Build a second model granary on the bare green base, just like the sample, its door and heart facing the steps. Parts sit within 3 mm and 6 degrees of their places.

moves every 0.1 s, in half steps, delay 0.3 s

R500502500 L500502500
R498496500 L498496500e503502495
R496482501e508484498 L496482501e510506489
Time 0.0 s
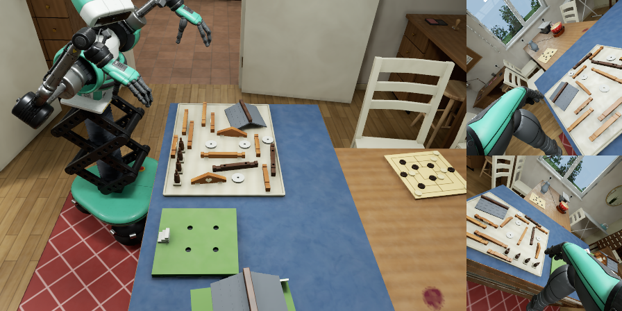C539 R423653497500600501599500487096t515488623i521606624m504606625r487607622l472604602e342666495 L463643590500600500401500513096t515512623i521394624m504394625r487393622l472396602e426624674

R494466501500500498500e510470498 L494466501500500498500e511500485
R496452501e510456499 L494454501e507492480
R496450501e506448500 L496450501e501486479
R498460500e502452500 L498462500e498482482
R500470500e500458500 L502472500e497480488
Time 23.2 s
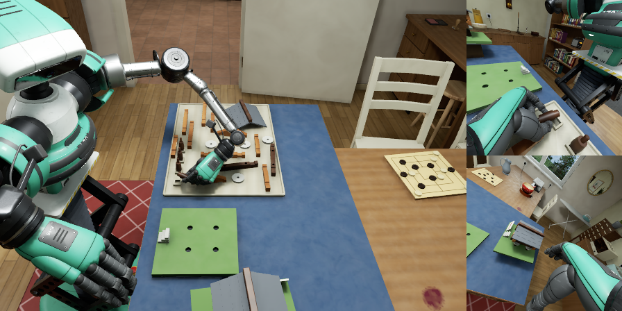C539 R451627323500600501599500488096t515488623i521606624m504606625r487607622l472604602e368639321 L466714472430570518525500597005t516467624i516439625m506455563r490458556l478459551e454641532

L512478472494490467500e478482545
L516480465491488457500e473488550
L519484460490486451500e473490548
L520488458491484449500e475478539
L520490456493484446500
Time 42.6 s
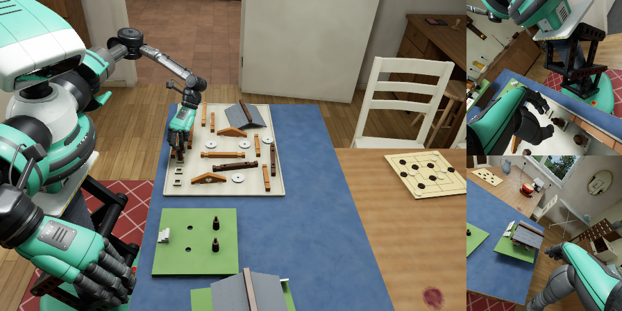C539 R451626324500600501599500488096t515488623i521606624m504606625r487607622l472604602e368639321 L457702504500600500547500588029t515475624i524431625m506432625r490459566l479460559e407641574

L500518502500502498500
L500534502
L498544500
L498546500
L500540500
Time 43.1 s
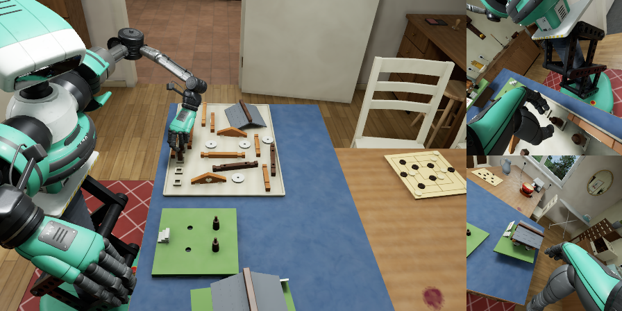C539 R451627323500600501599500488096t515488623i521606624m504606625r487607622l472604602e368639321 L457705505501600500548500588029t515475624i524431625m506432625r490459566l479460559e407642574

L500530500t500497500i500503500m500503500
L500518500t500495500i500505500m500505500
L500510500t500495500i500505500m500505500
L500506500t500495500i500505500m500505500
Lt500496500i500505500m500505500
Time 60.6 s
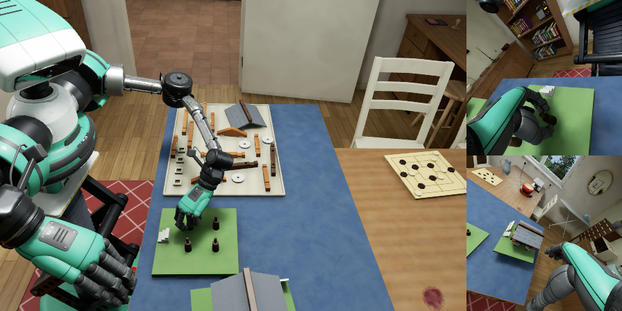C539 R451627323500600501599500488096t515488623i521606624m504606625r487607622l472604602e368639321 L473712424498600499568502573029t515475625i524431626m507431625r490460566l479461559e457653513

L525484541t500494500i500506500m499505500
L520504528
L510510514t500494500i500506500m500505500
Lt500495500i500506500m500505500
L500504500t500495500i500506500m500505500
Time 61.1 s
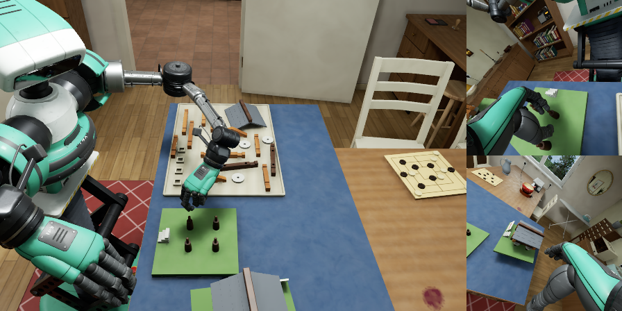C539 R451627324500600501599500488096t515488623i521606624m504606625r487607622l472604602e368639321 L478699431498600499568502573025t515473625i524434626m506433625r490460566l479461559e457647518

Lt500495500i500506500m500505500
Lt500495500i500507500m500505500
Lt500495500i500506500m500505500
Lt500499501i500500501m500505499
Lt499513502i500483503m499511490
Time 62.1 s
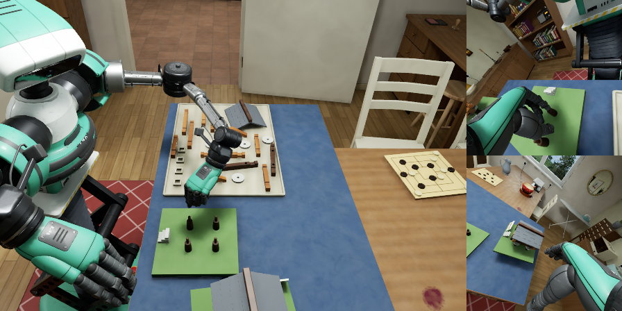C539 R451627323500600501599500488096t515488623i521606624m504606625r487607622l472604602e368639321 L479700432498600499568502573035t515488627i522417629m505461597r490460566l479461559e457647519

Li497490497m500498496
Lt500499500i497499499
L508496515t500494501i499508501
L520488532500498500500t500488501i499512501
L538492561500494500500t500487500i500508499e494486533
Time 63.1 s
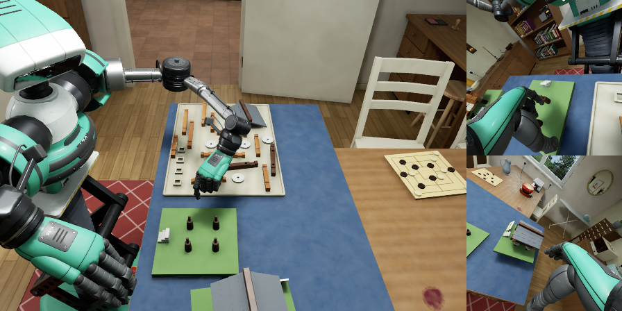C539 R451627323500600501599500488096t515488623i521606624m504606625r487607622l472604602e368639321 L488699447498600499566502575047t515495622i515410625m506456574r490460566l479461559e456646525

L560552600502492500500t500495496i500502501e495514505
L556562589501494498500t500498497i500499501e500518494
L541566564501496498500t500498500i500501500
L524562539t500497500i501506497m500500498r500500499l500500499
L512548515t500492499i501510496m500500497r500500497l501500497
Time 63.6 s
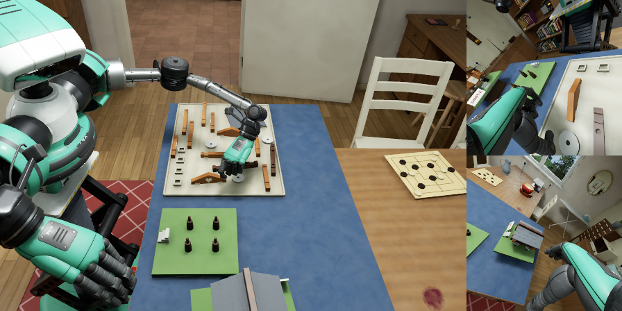C539 R451627324500600501599500488096t515488623i521606624m504606625r487607622l472604602e368639321 L508711477499600499560501580034t515486611i515417617m506456574r490460566l479461559e453650531

L503532505t500492498i501509497m500500497
L500516500t500504500i499495499m500501500r500500499l501500500
L500508500i499493499m500500503r500500502l500500502
Lt500507500m500500503
Ll500500502
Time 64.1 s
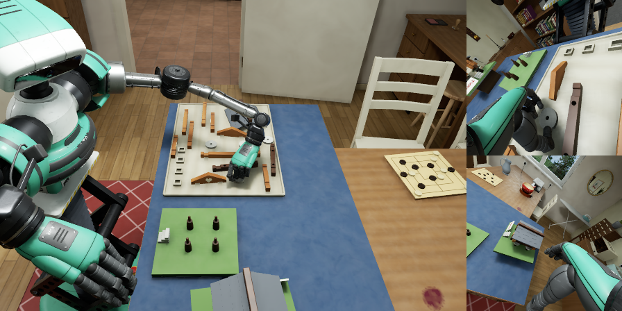C539 R451627323500600501599500488096t515488623i521606624m504606625r487607622l472604602e368639321 L511721482500600500559500581023t515479610i516427612m506456571r490460563l479461557e454655528

Lr500500501
L500508500501498498500
L500518500
L500522500
L502518500
L502514500
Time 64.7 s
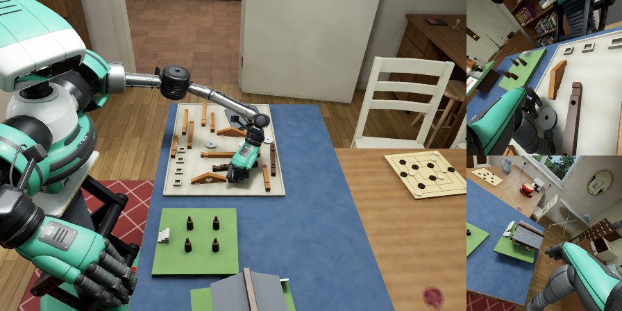C539 R451627323500600501599500488096t515488623i521606624m504606625r487607622l472604602e368639321 L511722482501600500558499581034t515487610i515419611m506456574r490460566l479461559e453656528

L500514500
L500514502
Lt501496497i501504497
Lt502491497i502510498
Lt502488497i502512498
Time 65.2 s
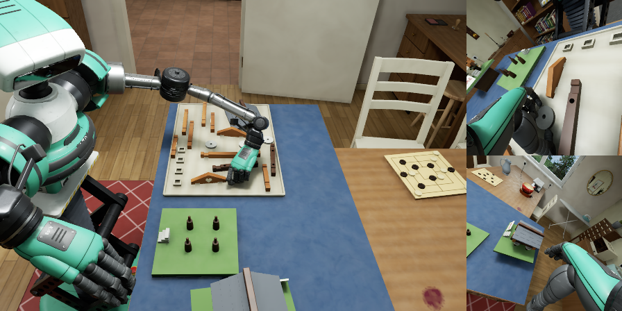C539 R450626323500600501599500488096t515488623i521606624m504606625r487607622l472604602e368639321 L511724482501600500558499581034t515487610i515420610m506456574r490460566l479461559e453657527

Lt501489499i501511500
Lt500499500i500501500
Lt500499499i500503499m500500498r500499499l500500499
Lt500496498i501505498m500500497r500500497l500500497
Lt500494498m500500497l501500497
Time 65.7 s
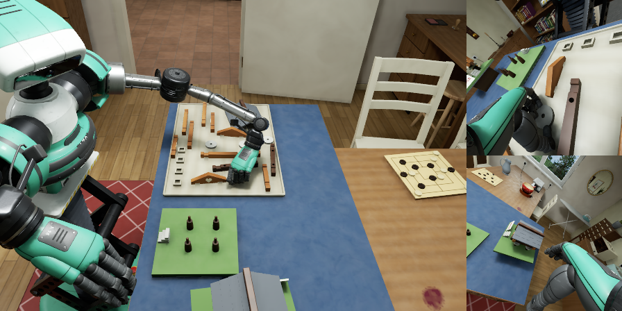C539 R451627323500600501599500488096t515488623i521606624m504606625r487607622l472604602e368639321 L511725482501600500558499581024t516480607i516427608m506456574r490460566l479461559e453657527

Li501506499m500500497r500500497
Lt501493499i501507499m500500497r500500497l501499497
L500500500m500500497r500500497
L500480500m500500497r500500497
L500464500m500500497r500500497l500500498
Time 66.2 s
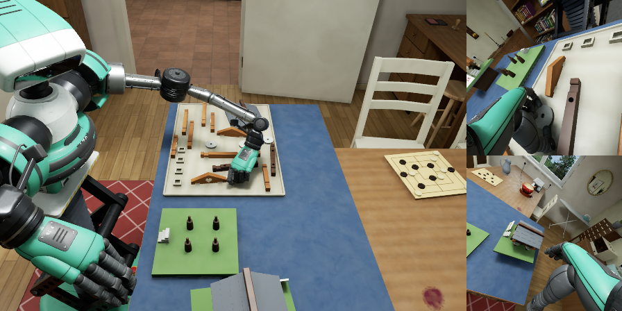C539 R451627323500600501599500488096t515488623i521606624m504606625r487607622l472604602e368639321 L511725482501600500558499581024t516480607i517427607m506456570r490460562l479461556e453657527

L500468500
L500482500t500493498m500500497r500499498l500500498
L500492500
hold
Lm500499498r499499499l500499499
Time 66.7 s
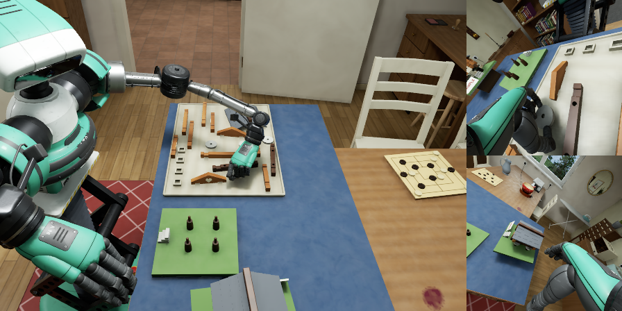C539 R451626324500600501599500488096t515488623i521606624m504606625r487607622l472604602e368639321 L511720482501600501558499581024t517480607i517427607m506456566r491460558l479460553e453655529

hold
L499498496e504486501
L497480486r500499499l500499499
L492460467
L481452433
L472454404
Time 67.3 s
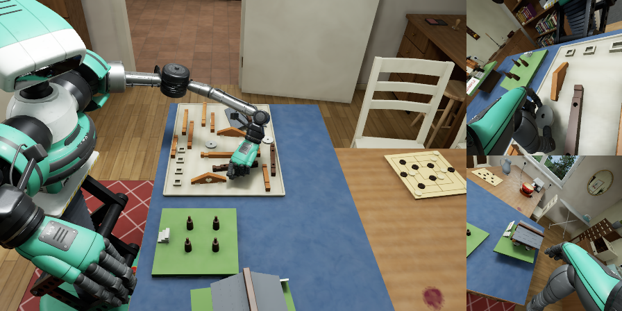C539 R451627324500600501599500488096t515488623i521606624m504606625r487607622l472604602e368639321 L511719482501600500558499581024t516480607i517427607m506455563r490459557l479459551e453653529

L467462385499500502500e513482470
L465472377e514484459
L464480373e516488449
L464488375e512492443
L466496381498500500500e512496435
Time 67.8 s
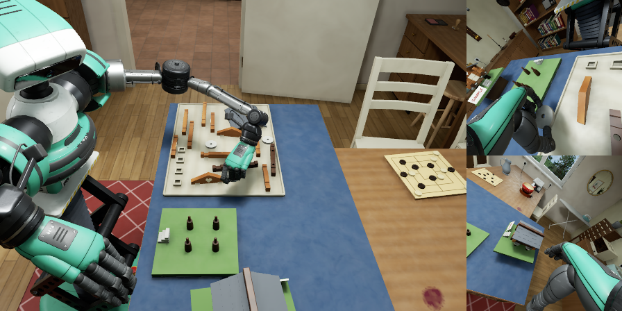C539 R451626324500600501599500488096t515488623i521606624m504606625r487607622l472604602e368639321 L504706459500600500558500581024t516480607i517427607m506455563r490458556l478458551e456648524

L469504394e509500438
L475514420e504504450
L485520448e502506467
L494520475e500504484
L499520494
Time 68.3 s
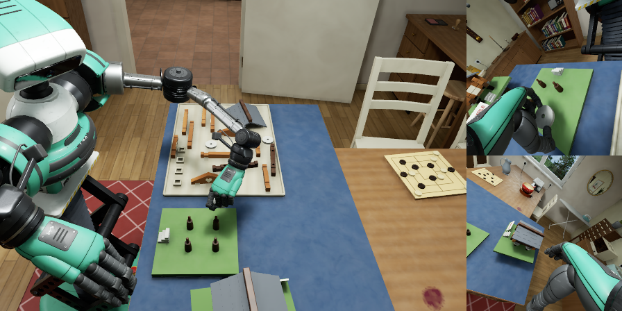C539 R451627323500600501599500488096t515488623i521606624m504606625r487607622l472604602e368639321 L496704431499600500558500581024t516480607i517427607m506455563r490458556l478458551e459648510

L500510502
hold
hold
L500502500
L500504500
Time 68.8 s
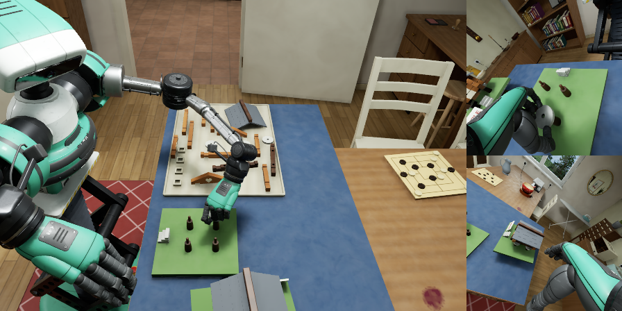C539 R451627323500600501599500488096t515488623i521606624m504606625r487607622l472604602e368639321 L494708424500600500558501581024t516480607i517427607m506455563r490458556l478458551e459650505

L498504500502500500500
L498506500
L500510500
L500512500
L500512500
L500512500
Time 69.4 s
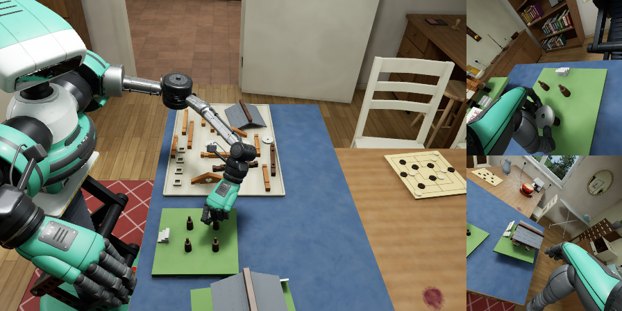C539 R451627323500600501599500488096t515488623i521606624m504606625r487607622l472604602e368639321 L494709424500600500558500581024t516480607i517427607m506455563r490458556l478458551e459650505

L500512500
L500512500
L498512500
L498514500
L500514500
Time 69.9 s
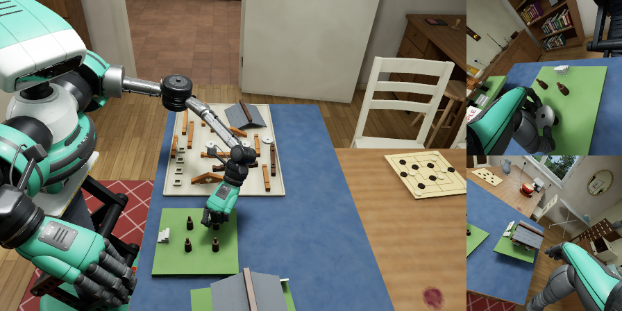C539 R451627323500600501599500488096t515488623i521606624m504606625r487607622l472604602e368639321 L494712424500600500558500581024t516480607i517427607m506455563r490458556l478458551e458652505

hold
hold
L500504500t501494498i501506498r500499500
Lt500497499i500503499
L500506500t500501500i500500501r500501500
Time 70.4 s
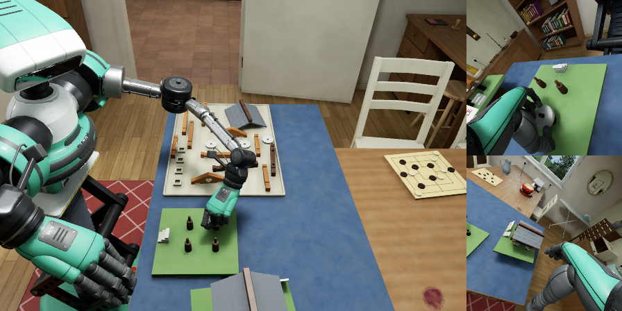C539 R451627323500600501599500488096t515488623i521606624m504606625r487607622l472604602e368639321 L494714424500600500558500581024t516480607i517427607m506455563r490458556l478458551e458653504

Li500499500r500501500
Lt499502500i500498500
Lt498502500i500498499
Lt498504501i500496500
Lt500506504i499494504m500501505r500500503l501502502
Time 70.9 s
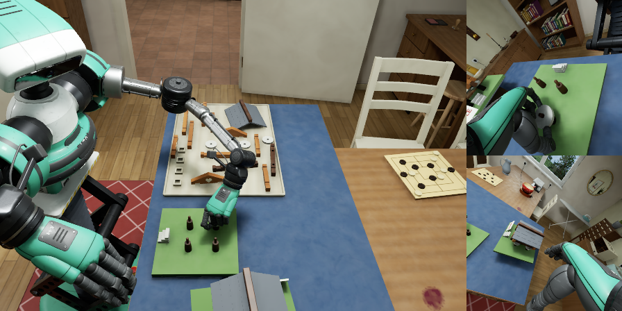C539 R451627323500600501599500488096t515488623i521606624m504606625r487607622l472604602e368639321 L494714424500600500558500581026t516482607i517425608m506455563r490458556l478458551e458653504

Lm500502507r500501504l501502505
Lt501502502m500502508r500501508
Lm500500506l500501503
Lm500499504l500501504
L500500500m500499503r500500502
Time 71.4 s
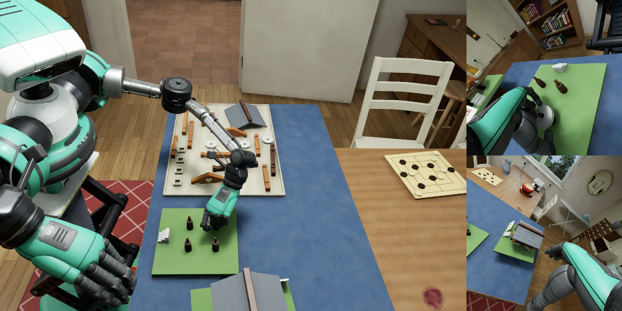C539 R451627323500600501599500488096t515488623i521606624m504606625r487607622l472604602e368639321 L494715424500600500558500581035t515488610i516419611m506457569r490459561l479460555e458653504

Lr500500502l500500503
L500498500
L500488502
L500474502
L498460525
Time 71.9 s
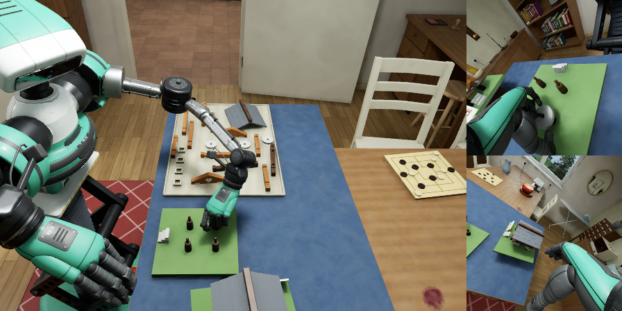C539 R451627323500600501599500488096t515488623i521606624m504606625r487607622l472604602e368639321 L494714424500600500558500581035t516487610i516419611m506456574r490459566l479461559e458653504

L494450559500498500500e499466568
L491456595500496500500e490466599
L489470620500496500500e478474615
L486484633500496502500e464486618
L486492633500496502500e456492610
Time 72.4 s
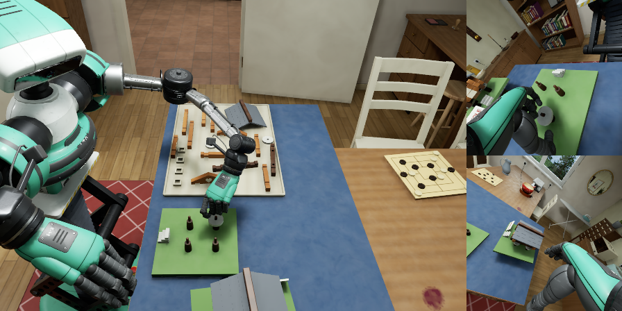C539 R451627323500600501599500488096t515488623i521606624m504606625r487607622l472604602e368639321 L493704435501600500557499582035t516487610i516419611m506456574r490459566l479461559e458648517

L486498633500494502500e449490602
L486504633e445492592
L487508635500496502500e441492583
L487512635500496502500e440494573
L486516633500496502500e436494566
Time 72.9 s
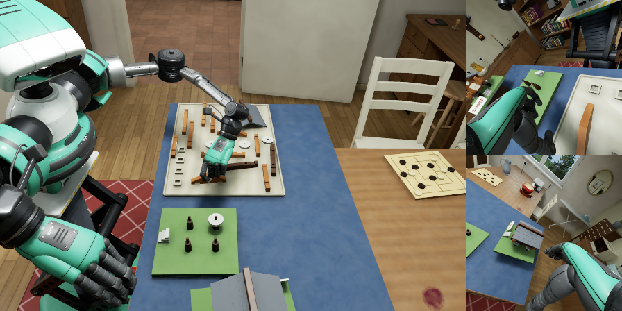C539 R451627323500600501599500488096t515488623i521606624m504606625r487607622l472604602e368639321 L490701470501600500553499585035t516487610i516419611m506456574r490459566l479461559e446645546

L486522632500496502500e438498557
L488526631500496502500e440496548
L486532632500496502500
L487538621500496500500
L488550608502496500500
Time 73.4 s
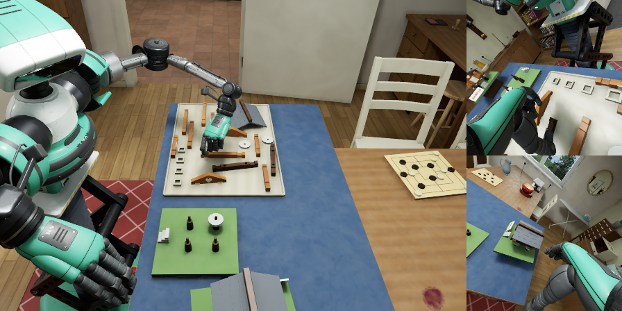C539 R451627324500600501599500488096t515488623i521606624m504606625r487607622l472604602e368639321 L487704501501600500550500586035t516487610i516419611m506456574r490459566l479461559e433645560

L493556578
L497556546502498501500
L499546519
L500532506
L500516500
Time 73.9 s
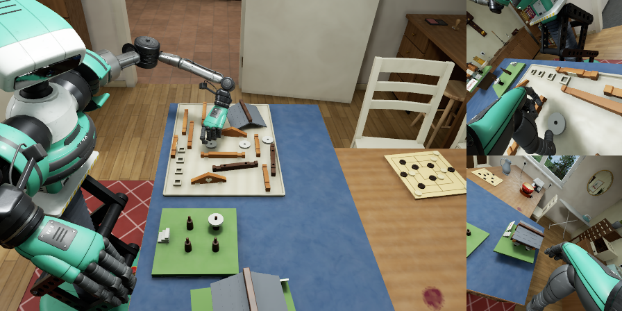C539 R451626324500600501599500488096t515488623i521606624m504606625r487607622l472604602e368639321 L484717529500600500547500588035t516487610i516419611m506456574r490459566l479461559e422647567

L500508500
hold
hold
L500512500
L502520500500500498500
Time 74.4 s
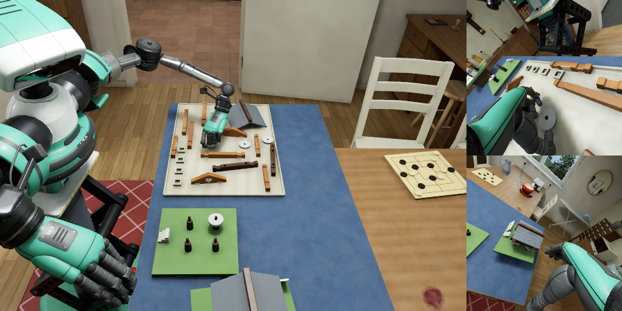C539 R451627323500600501599500488096t515488623i521606624m504606625r487607622l472604602e368639321 L484722530500600500547500588035t516487610i516419611m506456574r490459566l479461559e423648566

L502522500
L500516500
L500514500
L500514500500500500500i499500501
Lt500497497i500503497
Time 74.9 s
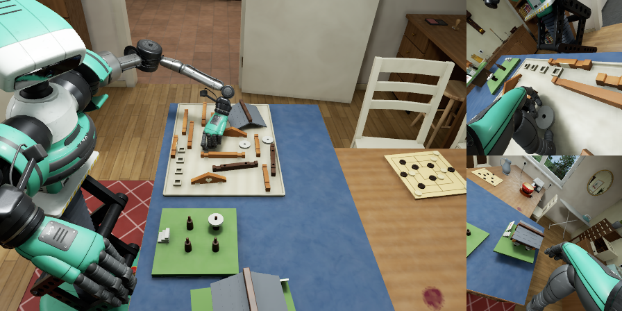C539 R451627323500600501599500488096t515488623i521606624m504606625r487607622l472604602e368639321 L484724530501600500547500588035t516487610i516419611m506456574r490459566l479461559e423649566

Lt501492497i501509497
Lt502487497i502512498
Li502511500
Lt501495500i500500501
Lt499500499i500502499m500500499r500500499
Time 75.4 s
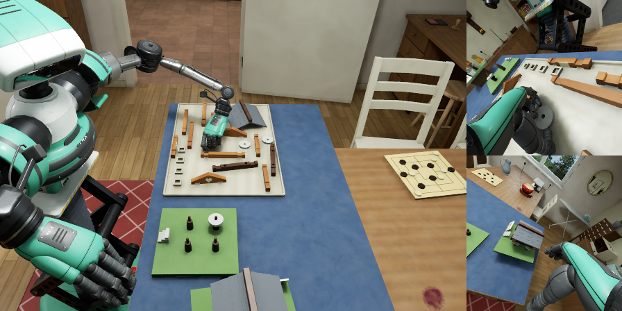C539 R451627323500600501599500488096t515488623i521606624m504606625r487607622l472604602e368639321 L485725529501600500547500588025t516481607i516426607m506456574r490459566l479461559e424650566

Lt499497498i500505498m500500497r500500497l501500498
Lt500496498i501506498
Lt500495499m500500497r500500497l501499497
Lt500495499i501507499m500500497r500500497
L500502502m500500497l500500498
